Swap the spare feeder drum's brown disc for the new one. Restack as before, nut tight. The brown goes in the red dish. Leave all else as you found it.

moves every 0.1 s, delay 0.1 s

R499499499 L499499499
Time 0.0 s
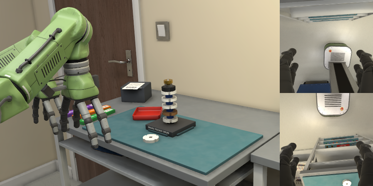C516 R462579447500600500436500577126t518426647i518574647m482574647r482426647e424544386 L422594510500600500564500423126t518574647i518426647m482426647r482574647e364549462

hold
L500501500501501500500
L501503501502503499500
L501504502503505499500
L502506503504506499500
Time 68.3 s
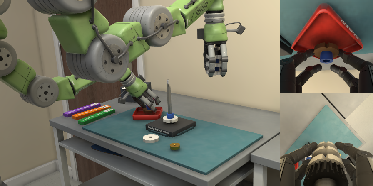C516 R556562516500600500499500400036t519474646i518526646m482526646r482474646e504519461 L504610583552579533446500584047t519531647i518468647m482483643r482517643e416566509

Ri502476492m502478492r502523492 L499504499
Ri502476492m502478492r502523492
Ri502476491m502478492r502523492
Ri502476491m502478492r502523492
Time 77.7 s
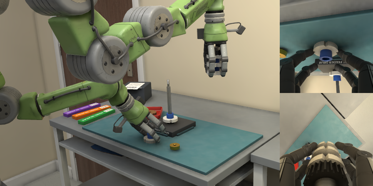C516 R556562515500600500499500400037t519474646i518526646m482526646r482474646e504519461 L504612520551579534443501582050t518531647i518465647m482473647r482527647e396570490

Ri504476492m504477492r504523492 Lt500492498i500510498m500508498r500492498
Ri504476492m504477492r504523492 Lt500488497i500515497m500511497r500489497
Ri504476492m504478492r504523492 Li500517496m500510497r500490497
Ri504476492m504478492r504523492 L498501500t500489498i500518497m500508498r500492498
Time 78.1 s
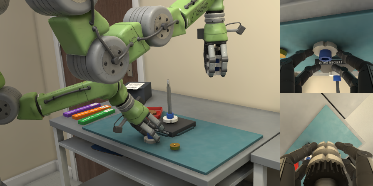C516 R556562515500600500499500400037t519474646i518526646m482526646r482474646e504519461 L504612520551579534443501582048t518528646i518465647m482482644r482518644e396570490

Ri504476492m504478492r504523492 L498492500m500504499r500496499
Ri504476492m504477492r504523492 L498483500
Ri504476492m504477492r504523492 L500474501501501500500t500491498i500515497m500499501r500502501
Ri504476492m504478492r504523492 L502470503501503500500t500494498i500510498m500494502r500506502
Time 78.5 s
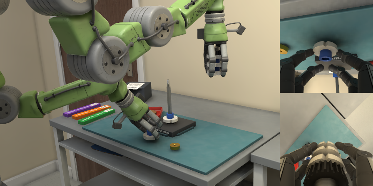C516 R556562516500600500499500400037t519474646i518526646m482526646r482474646e504519461 L504608521551579535444500583047t518529647i518466647m482487643r482513643e396570490

Ri504476492m504478492r504523493 L505466508501507500500i500509498m500493502r500507502
Ri504476492m504478492r504523493 L509461513500511500500t500494499
Ri504476492m504477492r504523492 L512455517500515500500
Ri504476492m504477492r504523492 L513451520500517500500i500511498m500501500r500499500
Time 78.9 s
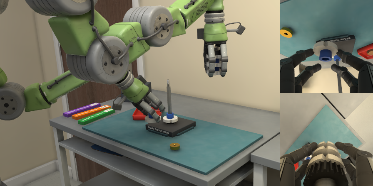C516 R555562515500600500499500400037t519474646i518526646m482526646r482474646e504519461 L507593524555579529454500589048t518529647i518466647m482481645r482519645e400568491

Ri504476492m504477492r504523492 L514450521500518500500t500492498i500512498m500502499r500498499
Ri504476492m504478492r504523492 L514450520500518500500t500491498i500513498m500504499r500496499
Ri504476492m504478492r504523492 L513455518500516500500t500490497i500515497m500504499r500496499
Ri504476492m504477492r504523492 L512462518500514500500t500489497i500516497m500505499r500495499
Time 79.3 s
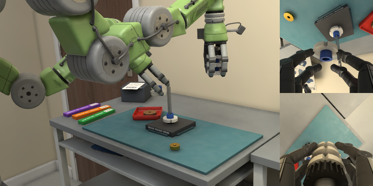C516 R556562516500600500499500400037t519474646i518526646m482526646r482474646e504519461 L514573532560579514478500598047t518529647i518466647m482483644r482517644e412562496

Ri504476492m504477492r504523492 L513475520500513500500t500492498i500512498m500499500r500501500
Ri504476492m504478492r504523492 L514485521500511500500t500495499i500508499m500495502r500505502
Rt498517494i504476492m504478492r504523492 L513494519500509500500i500509499
Ri504476492m504477492r504523492 L510497515500506500500t500493498i500511498m500498500r500502500
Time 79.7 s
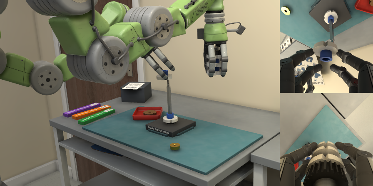C516 R556562516500600500499500400037t519474646i518526646m482526646r482474646e504519461 L520563540561579503496500600048t518529647i518465647m482482645r482518645e423555505

Rt499517494i504476492m504477492r504523492 L505499508500503500500t500492498i500512498m500502499r500498499
Ri504476492m504477492r504523492 Lt500493498i500511498m500501499r500499499
Ri504476492m504477492r504523492 Lt500495499i500509499m500498501r500502501
Ri504476492m504477492r504523492
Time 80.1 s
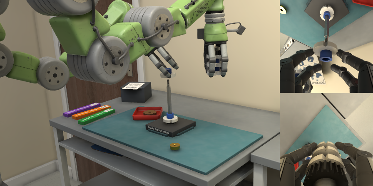C516 R556562516500600500499500400037t518474646i518526646m482526646r482474646e504519461 L523563543561579500500500600047t518529647i518465647m482482644r482518644e427553509

Ri504476492m504477492r504523492 L499501500
Ri504476492m504477492r504523492 L499506501t500494499
Ri504476492m504477492r504523492 L499511502
Ri504476492m504477492r504523492 L499514501501499499500
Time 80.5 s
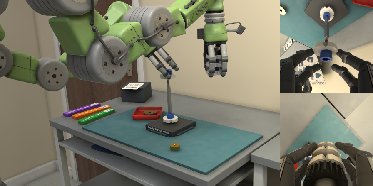C516 R556562516500600500499500400037t518474646i518526646m482526646r482474646e504519461 L523565544561579500500500600048t518529647i518465647m482480646r482520646e427553509

Ri504476492m504477492r504523492 L499515500
Ri504476492m504477492r504523492 L498515499
Ri504476492m504477492r504523492 L498514499500500500500
Ri504476492m504477492r504523492 L499515499
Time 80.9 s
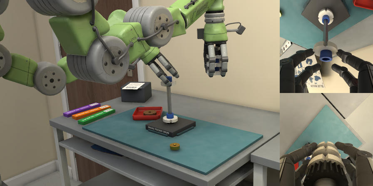C516 R556562516500600500499500400037t518474646i518526646m482526646r482474646e504519461 L523572544562578501499499600048t518529647i518465647m482480646r482520646e425556508

Ri504476492m504477492r504523492 L499516499
Ri504476492m504477492r504523492 L499521499
Ri504476492m504477492r504523492 L499527500
Ri504476492m504477492r504523492 L499531499
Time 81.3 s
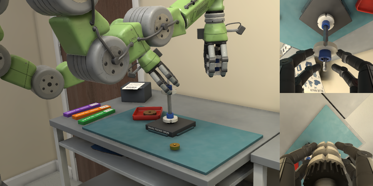C516 R556562516500600500499500400037t518474646i518526646m482526646r482474646e504519461 L523580544562579501500499600048t518529647i518465647m482480646r482520646e423559506

Ri504476492m504477492r504523492 L498532499
Ri504476492m504477492r504523492 L498531499
Ri504476492m504477492r504523492 L499527500i500510498m500501499r500499499
Ri504476492m504477492r504523492 L499520499t500493498i500512498m500502499r500498499
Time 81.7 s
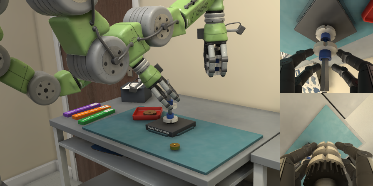C516 R556562516500600500499500400037t518474646i518526646m482526646r482474646e504519461 L523593544562579501500499600048t518529647i518465647m482480646r482520646e420563505

Ri504476492m504477492r504523492 L499512499t500494499i500510499m500500499r500500499
Ri504476492m504477492r504523492 L499505499i500509498m500499500r500501500
Ri504476492m504477492r504523492
Ri504476492m504477492r504523492
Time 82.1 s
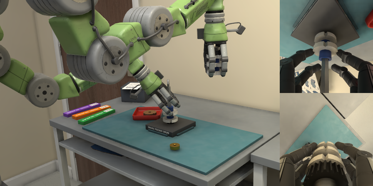C516 R556562516500600500499500400037t518474646i518526646m482526646r482474646e504519461 L523598544562579501500499600048t518529647i518466647m482481645r482520645e419564504

Ri504476492m503477492r504523492
Ri504476492m503477492r503523492 Lt500495499i500507499
Ri503476492m503477492r503523492 Lt500498500i500502500
Ri503476492m503477492r503523492 Lt500501500i500499500
Ri503476492m503477492r503523492 Lt500501500i500499500m500498500r500502500
R498499500i503476492m503477492r503523492 Lt500502500i500498500m500497500r500503500
R493500504i503476492m503477492r503523492 Lt500503500i500498500m500497500r500503500
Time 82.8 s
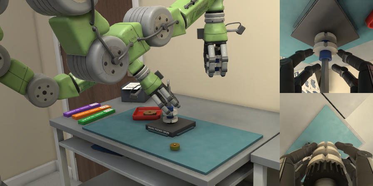C516 R556562516500600500499500400037t518474646i518526646m482526646r482474646e504519461 L523598544562579501499499600051t518531647i518464647m482480645r482521645e419564504

R485500509i503476492m503477492r503523492 L499499500499500500500t500505500i500495500m500492501r500508501
R476502514i503476492m503477492r503523492 Lt500509499i500490500m500484501r500516501
R469503520i503476492m503477492r503523492 L497499500t500507499i500493500m500485501r500515501
R463504525i503476492m503477492r503523492 L488499499i500497500m500489501
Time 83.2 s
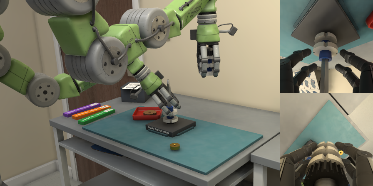C516 R549563521500600500499500400037t518474646i518526646m482526646r482474646e502520463 L523598544562579500499500600065t518538647i518457647m482468646r482532646e419564504

R459504528i503477492m503477492r503523492 L478499498i500502500r500505501
R456505529i503477492m503477492r503523492 L470498498i500503500
R457505529i503476492m503477492r503523492 L466496498i500504500
R462504525i503476492m503477492r503523492 L460492498m500499500
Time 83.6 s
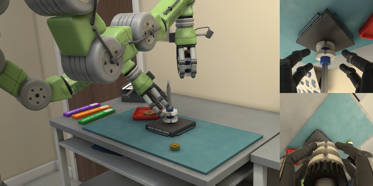C516 R531566535500600499499499400037t518474646i518526646m482526646r482474646e493523470 L511598544562579500499500600066t518540646i518458647m482461647r482540647e411566501

R468503521501500500500i503477492m503477492r503523492 L456487497
R475502515i503477492m503477492r503523492 L453484496
R483501510i503477492m503477492r503523492 L453482496
R492499505i503476492m503477492r503523492 L461485496
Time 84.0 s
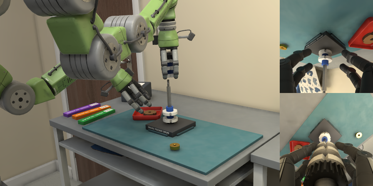C516 R521567543500600499499499400037t518474646i518526646m482526646r482474646e490524474 L495592544562578500499500600065t518540646i518460647m482460647r482540647e402566496

Ri503476492m503477492r503523492 L473489497
R500499498i503477492m503477492r503523492 L487494498
Ri503477492m503477492r503523492 L496498499
Ri503477492m503477492r503523492
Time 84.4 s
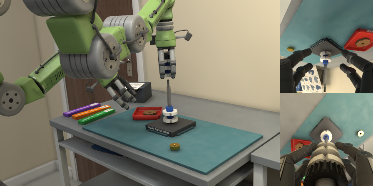C516 R520567543500600500499500400037t518474646i518526646m482526646r482474646e489524475 L485589544562579500499500600065t518540646i518460647m482460647r482540647e396565491

R500499499i503477492m503477492r503523492
Ri503477492m503477492r503523492
Ri503477492m503477492r503523492
R500498498i503477492m503477492r503523492
Ri503477492m503477492r503523492 L500499498
Ri503477492m503477492r503523492
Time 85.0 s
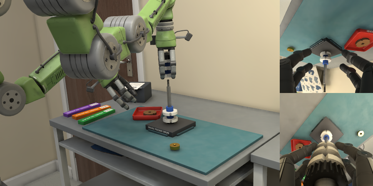C516 R520567544500600500499500400037t518474646i518526646m482526646r482474646e489524475 L485589544562579500499500600065t518540646i518460647m482460647r482540647e396565491

Ri503477492m503477492r503523492
Ri503477492m503477492r503523492
Ri503477492m503477492r503523492
R499501498i503477492m503477492r503523492
R499507497i503477492m503477492r503523492
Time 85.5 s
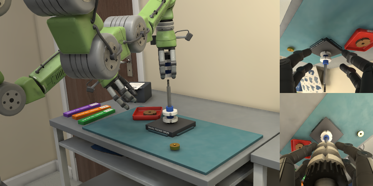C516 R520567544500600500499500400037t518474646i518526646m482526646r482474646e489524475 L485589544562579500499500600065t518540646i518460647m482460647r482540647e396565491

R499511497500501500500i503477492m503477492r503523492
R500512498i503477492m503477492r503523492
R500512499i503477492m503477492r503523492e500505499
R500512499i503477492m503477492r503523492 Le501506501
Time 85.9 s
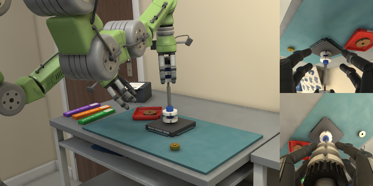C516 R520573543500600500498500400037t518474646i518526646m482526646r482474646e489528475 L485589544562579500499500600065t518540646i518460647m482460647r482540647e396565491

R499511498i503477492m503477492r503523492
R499512498i503477492m503477492r503523492
R500512499i503477492m503477492r503523492
R500513499i503477492m503477492r503523492
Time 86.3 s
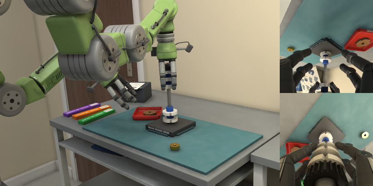C516 R520577543500600500498500400037t518474646i518526646m482526646r482474646e489530474 L485589544562579500499500600065t518540646i518460647m482460647r482540647e396566491

R499516498i503477492m503478492r503523492
R499517498i503477492m503477492r503523492
R499518498i503477493m503478492r503523492
R499519498i503477493m503478492r503523492
